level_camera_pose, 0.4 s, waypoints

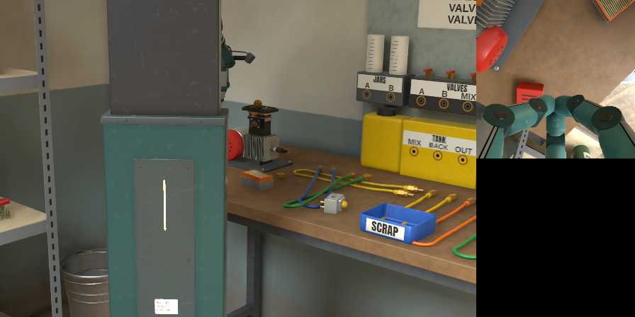R -56 298 1851, 0 100 0, -56 0 -83, 0, tips 0 -9 153, 5 3 153, -8 4 153. Base. Camera 505, 0 24 97, 100 -1 0
R486575713500600500444500417000t500500500i500500500m500500500 B500500500

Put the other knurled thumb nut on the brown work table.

R488569715498600505413501451042t500479499i520512500m482510499
